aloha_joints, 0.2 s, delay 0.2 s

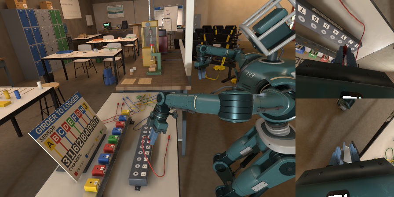R joints 115 90 -99 117 103 -107 69, 318 -410 219, -8 6 -99, 65 76 -1, 29. L joints 115 48 -124 98 -96 69 -99, 541 304 152, 30 17 -94, -52 86 -1, 12. Torso joints 370. Base. Camera 360 938 672, 25 -87 -42, -97 -25 -6
[2.008, 0.845, -2.165, 1.715, -1.681, 1.198, -1.731, 0.11, 2.010, 1.570, -1.734, 2.036, 1.794, -1.863, 1.213, 0.26, 0.370, 0.000, 0.000, 0.000]

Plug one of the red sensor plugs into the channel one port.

[1.855, 1.135, -2.130, 1.722, -2.086, 0.807, -2.119, 0.00, 2.008, 1.571, -1.735, 2.035, 1.792, -1.861, 1.210, 0.26, 0.370, 0.000, 0.000, 0.000]
